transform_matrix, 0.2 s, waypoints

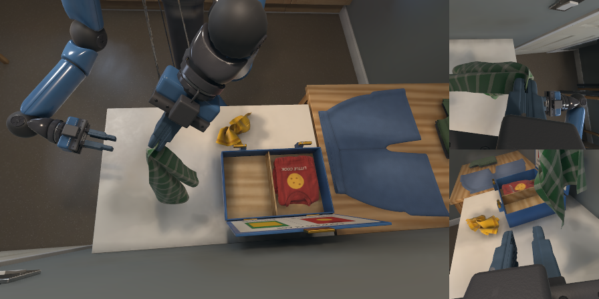R 498 -221 273, 20 95 -24, 98 -20 0, 22. L 605 -17 564, 41 -58 -71, -33 -82 47, 2. Base. Camera 751 64 947, -31 9 -95, 6 100 7
right matrix: 0.053 0.979 0.196 0.498 0.236 -0.203 0.950 -0.221 0.970 -0.004 -0.242 0.273; gripper: 0.022
left matrix: 0.849 -0.332 0.411 0.605 -0.041 -0.816 -0.576 -0.017 0.527 0.472 -0.707 0.564; gripper: 0.002
base: 0.000 0.000 0.000

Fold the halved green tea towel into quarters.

right matrix: 0.051 0.979 0.200 0.498 0.236 -0.206 0.950 -0.221 0.970 -0.001 -0.241 0.273
left matrix: 0.798 -0.558 0.229 0.575 -0.200 -0.603 -0.772 -0.015 0.569 0.570 -0.593 0.574; gripper: 0.000
